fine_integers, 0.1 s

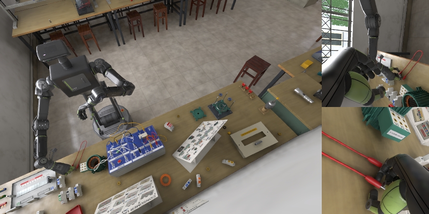R 607 -319 775, 2 1 -100, 62 78 2, 8, tips 18 31 106, 18 64 107, 6 43 74, -10 40 66, -21 39 59. L 465 20 1144, 47 -35 -81, 59 81 -1, 25, tips 15 -27 124, 21 -67 126, 4 -66 125, -13 -67 122, -28 -69 109. Base. Camera 1100 311 2018, -48 19 -86, 43 90 -4
60691,-31920,77517,10348,29529,223,787,1821,3101,10590,1809,6431,10719,604,4345,7401,-988,4013,6575,-2074,3904,5936,46548,2025,114354,7861,24100,-2678,2480,1494,-2672,12433,2104,-6657,12558,379,-6647,12529,-1268,-6718,12194,-2781,-6948,10916,0,0,0

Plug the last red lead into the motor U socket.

60626,-31953,77252,10347,29555,186,948,1722,2901,10691,1759,6447,10776,601,4375,7407,-997,4015,6510,-2034,3903,5950,46595,2013,114329,7856,24101,-2691,2453,1495,-2727,12477,2102,-6648,12542,381,-6664,12536,-1270,-6713,12197,-2785,-6948,10914,1,18,-3
